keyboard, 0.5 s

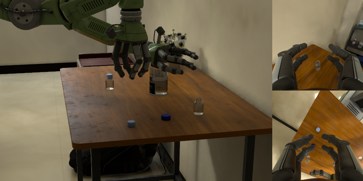R -16 312 1276, 0 100 0, -74 0 67, 22, tips 18 -19 147, 18 19 147, -18 19 147, -18 -19 147. L 162 323 1427, 77 17 -61, -62 0 -79, 58, tips 18 37 147, 18 -37 147, -18 -37 147, -18 37 146. Camera 481, 0 28 96, 100 1 0

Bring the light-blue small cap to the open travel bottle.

R> f48 x1 L> f49
